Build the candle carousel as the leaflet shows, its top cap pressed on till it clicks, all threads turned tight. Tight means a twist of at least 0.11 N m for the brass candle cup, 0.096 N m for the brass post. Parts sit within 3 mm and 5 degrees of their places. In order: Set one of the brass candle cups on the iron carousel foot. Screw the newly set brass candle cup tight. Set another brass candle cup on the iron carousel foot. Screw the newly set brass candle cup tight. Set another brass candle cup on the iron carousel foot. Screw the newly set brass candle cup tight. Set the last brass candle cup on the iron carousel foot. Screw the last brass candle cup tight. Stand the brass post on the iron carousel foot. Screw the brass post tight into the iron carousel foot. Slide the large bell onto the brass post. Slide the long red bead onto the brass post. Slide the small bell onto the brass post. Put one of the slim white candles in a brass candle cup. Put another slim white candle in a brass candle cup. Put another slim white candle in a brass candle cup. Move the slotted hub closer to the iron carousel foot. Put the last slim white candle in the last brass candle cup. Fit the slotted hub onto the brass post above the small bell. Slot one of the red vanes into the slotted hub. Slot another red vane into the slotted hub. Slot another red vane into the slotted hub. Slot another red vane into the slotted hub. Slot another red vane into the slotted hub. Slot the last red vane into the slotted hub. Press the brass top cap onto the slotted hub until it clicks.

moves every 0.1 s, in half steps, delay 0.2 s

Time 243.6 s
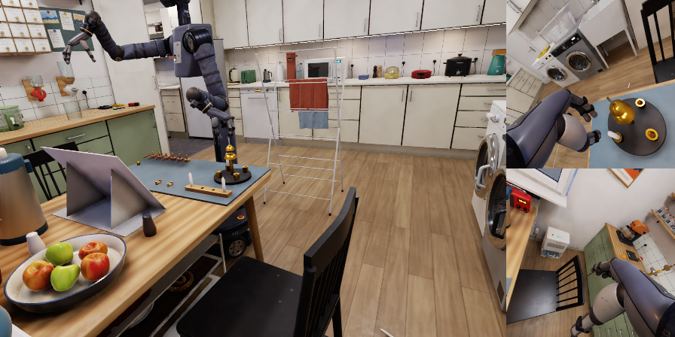C520 R282485651500600500415500447096t515488623i521606624m504606625r487607622l472604602e294476734 L461575576506600499400506506022t515472624i524434626m506435625r490459562l479461556e452552655

L505486393501524503500r500500502e455490420
L506508391501522503500l500500502e467484427
L505528393501522503500
L504544397499524502500
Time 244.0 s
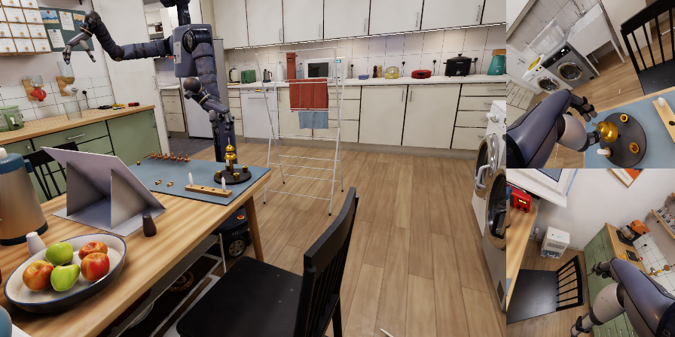C520 R282485650500600500415500447096t515488623i521606624m504606625r487607622l472604602e294476734 L462567557504600499402504520022t515472624i524434626m506434625r490460565l478461558e444551639

L503560403499524502500l501500501
L502568410499524502500
L501570420498524503500
L501568432498522503500
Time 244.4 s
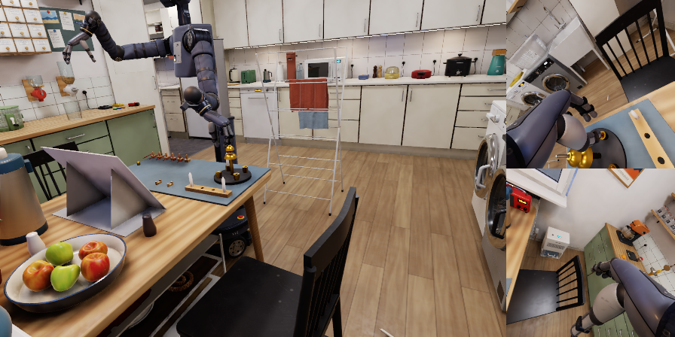C520 R282485651500600500415500447096t515488623i521606624m504606625r487607622l472604602e294476734 L462577536502600500407502536022t515472624i524434626m506434625r490460566l479461559e443545626

L502562446499516502500
L502556460499510502500
L499550477
L500544488
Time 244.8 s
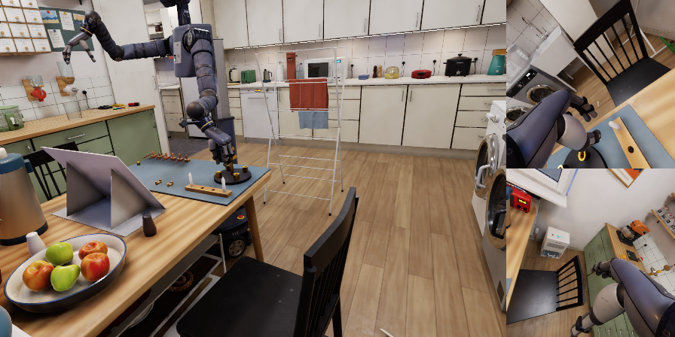C520 R282485650500600500415500447096t515488623i521606624m504606625r487607622l472604602e294476734 L462592521500600501413500549022t515472624i524434626m506434625r490460566l479461560e443538614

L499528497
L500510500
hold
hold
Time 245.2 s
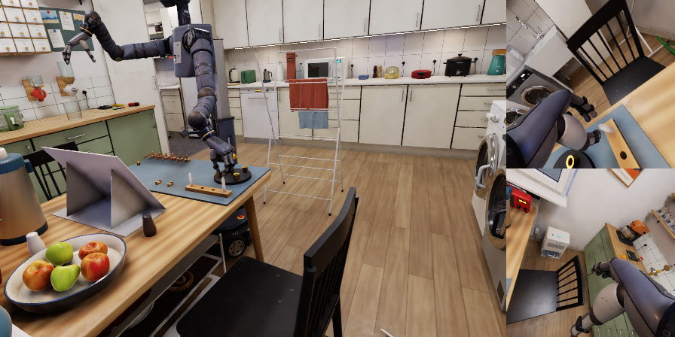C520 R282485650500600500415500447096t515488623i521606624m504606625r487607622l472604602e294476734 L462598519500600500413500549022t515472624i524434626m506434625r490460566l479461560e442537612

L501516498
L500530496
L499534497
L498530499t500496500i500505500m500504500
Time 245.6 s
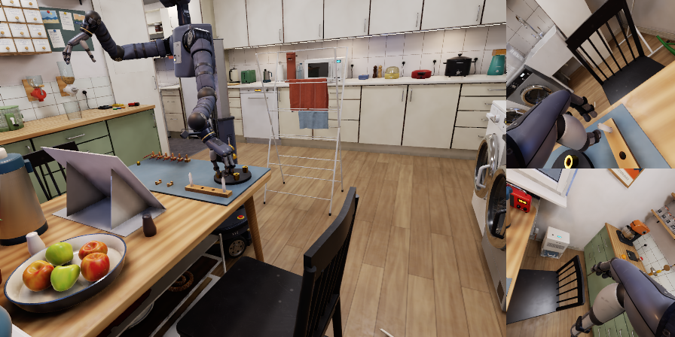C520 R282485651500600500415500447096t515488623i521606624m504606625r487607622l472604602e294476734 L462600519500600500413500549022t515472624i524434626m506434625r490460566l479461560e442537612

L500522500t500495500i500506500m500505500
L502512501t500495500i500506500m500505500
Lt500495500i500506500m500505500
L500500500t500496500i500506500m500505500
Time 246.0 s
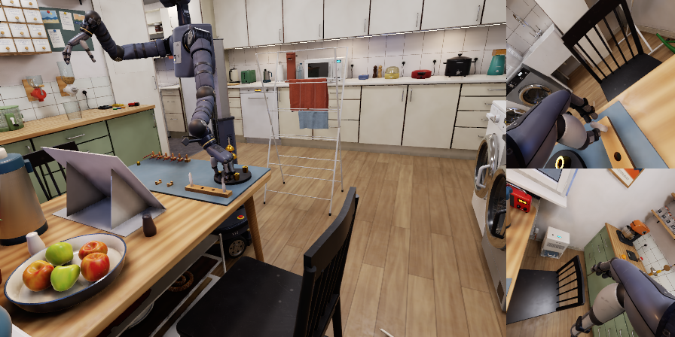C520 R282485650500600500415500447096t515488623i521606624m504606625r487607622l472604602e294476734 L462606519500600500413500549014t515468624i524439626m506438625r490460566l479461560e441535610

Lt500495500i500507500m500505500
Lt499500500i500502499m500505500
Lt500497499i500503499m500501500
Lt501492497i499504498m500502498r500500499l500500499
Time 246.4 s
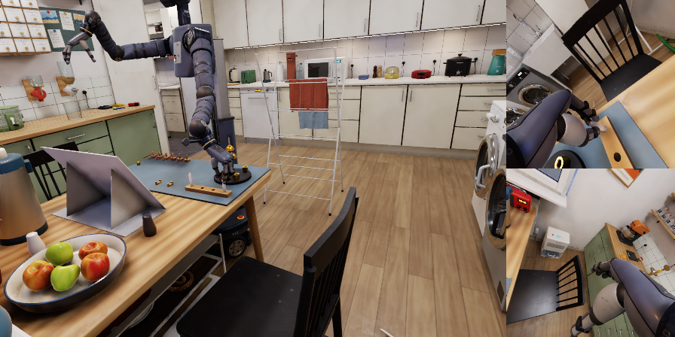C520 R282485651500600500415500447096t515488623i521606624m504606625r487607622l472604602e294476734 L462606519500600500413500549006t515465625i524445627m506443626r490460566l479461560e441535609

Lt501487496i499506498m500503497r500500497l500500497
Lt501490497
Lr500500497l501500497
Lm499505498r500500497l501499498
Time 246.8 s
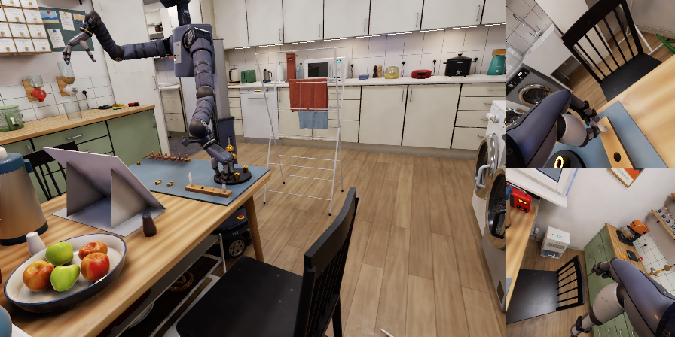C520 R282485650500600500415500447096t515488623i521606624m504606625r487607622l472604602e294476734 L462606519500600500413500549004t515463624i525446626m507443625r490460563l479461557e441535609

L500496500l501499498
L500478500r500500497l500500498
L502456505t501490497l500500498
L508440523r499500497l500500498
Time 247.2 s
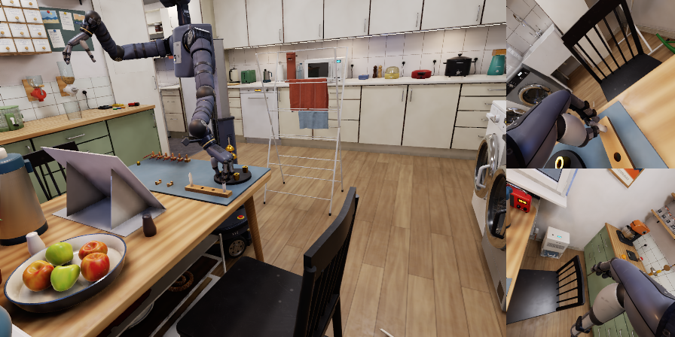C520 R282485650500600500415500447096t515488623i521606624m504606625r487607622l472604602e294476734 L462605519500600500413500549003t515463624i525446626m506444625r491460561l479460555e441535609

L517438548t502489497i498505498l500499498
L523448570t502488496i498506498m500505498r500499498
L528460582l500499499
L529472587r500499499l500499499
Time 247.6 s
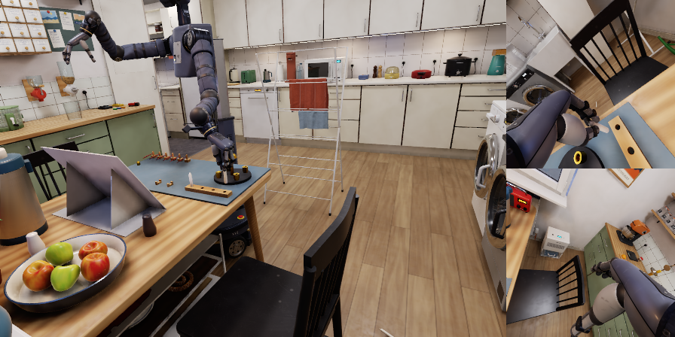C520 R282485650500600500415500447096t515488623i521606624m504606625r487607622l472604602e294476734 L465593525500600500413500549003t515463624i524446626m506444625r490460558l479459552e444540617

L530480583t502489496m500506497r499499499e532526579
L525494571
L521508557
L513526535r500498499
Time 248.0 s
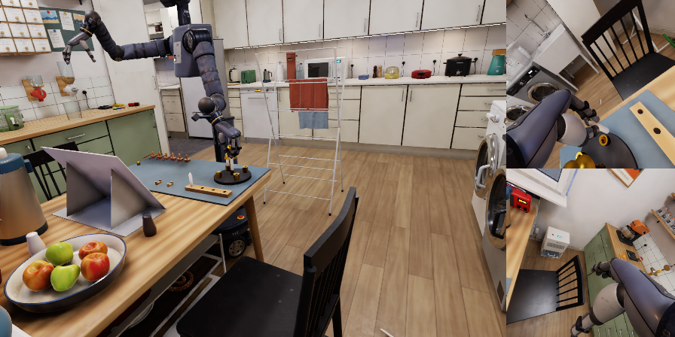C520 R282485651500600500415500447096t515488623i521606624m504606625r487607622l472604602e294476734 L471588543500600499413500549003t515463624i524446626m506444625r490458556l478458551e450548635

L506532515
L501522503
L500508500
hold
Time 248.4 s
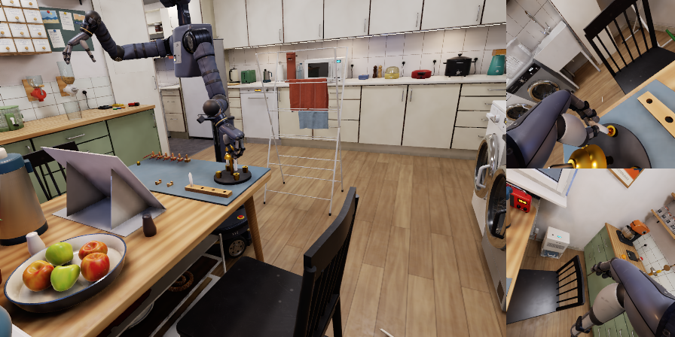C520 R282485651500600500415500447096t515488623i521606624m504606625r487607622l472604602e294476734 L473593549500600500413500549003t515463624i524446626m506444625r490457556l478458551e452550643

hold
hold
hold
L500504500496500500500
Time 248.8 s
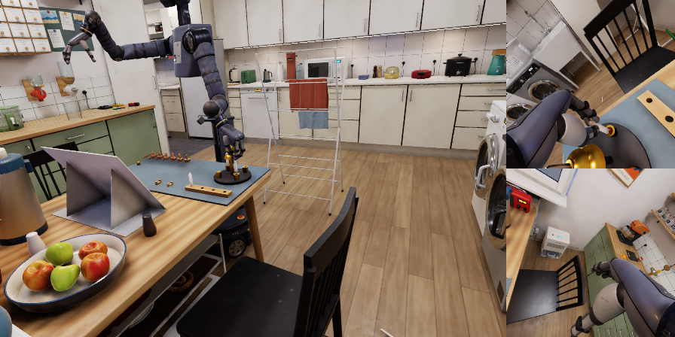C520 R282485651500600500415500447096t515488623i521606624m504606625r487607622l472604602e294476734 L473593549500600500413500549003t515463624i524446626m506444625r490457556l478458551e452550643

L499506502494500499500
L498508503493500501500
L499508502493500501500
L499510502
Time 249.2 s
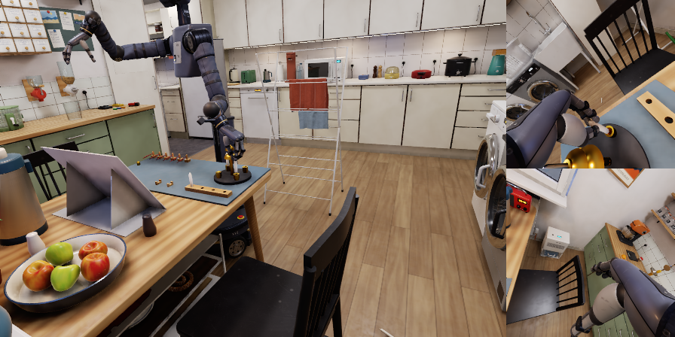C520 R282485650500600500415500447096t515488623i521606624m504606625r487607622l472604602e294476734 L473594549500600497413502549003t515463624i524446626m506444625r490457556l478458551e452550644

L500514500
L500516500
L500516500
L500516500
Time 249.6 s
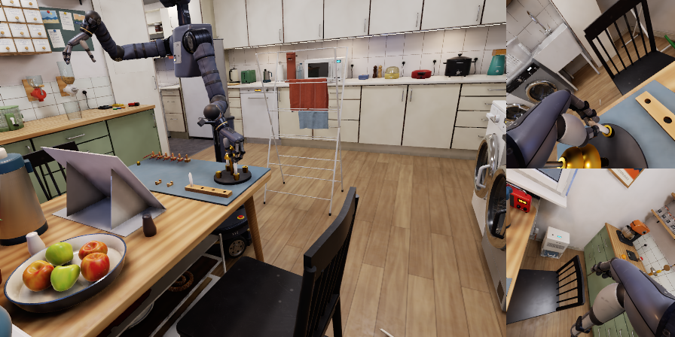C520 R282485651500600500415500447096t515488623i521606624m504606625r487607622l472604602e294476734 L473596549500600495413503549003t515463624i524446626m506444625r490457556l478458551e452551645

L500514500
L500510500
hold
L500500500
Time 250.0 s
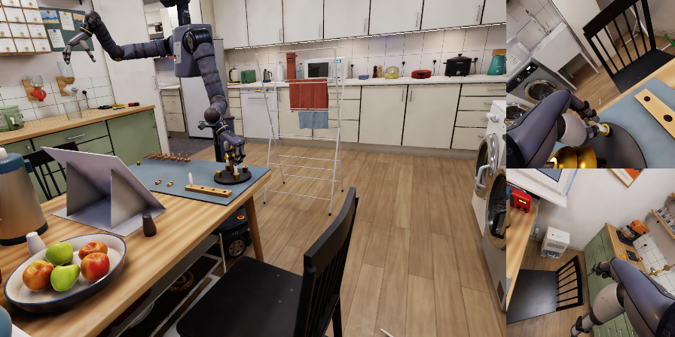C520 R282485651500600500415500447096t515488623i521606624m504606625r487607622l472604602e294476734 L473600549500600495413503549003t515463624i524446626m506444625r490457556l478458551e451551645

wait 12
L500500500500496500500t501493498i499505498m500504498
L500500500500492500500t500498500i500501500m500501500
Lt500501500i500499500m500499500
L500496500t500502500i500497500m500497500
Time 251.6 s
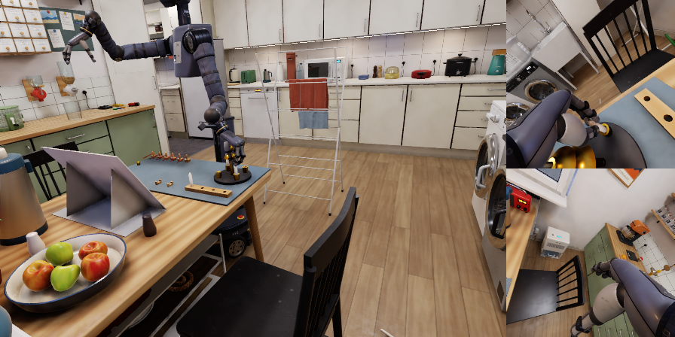C520 R282485651500600500415500447096t515488623i521606624m504606625r487607622l472604602e294476734 L473600549500600495412503548003t515463624i524446626m506444625r490457556l478458551e451551645

L499476502t500503500i500496500m500496500
L494454499500502500500t500505500i500492500m500495500r500501501l500500501
L464448491500514500500t500506500i499490500m500493500r500502504l500502504
L432456483503528499500i499493500m500495500l500501503e500498496
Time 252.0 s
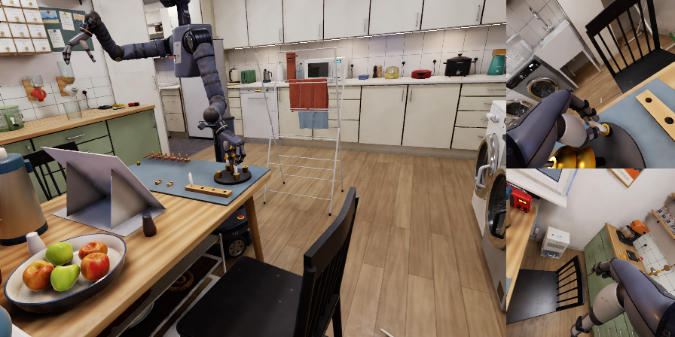C520 R282485650500600500415500447096t515488623i521606624m504606625r487607622l472604602e294476734 L473598549500600495411503546009t515466624i525443626m506441625r490457556l478458551e450551645

L409474479503536499500r500501506l501502505e498498492
L402490475503540499500l500500503
L397500475504542500500r500500504l500500503
L399504476504542500500r500500502l500500502
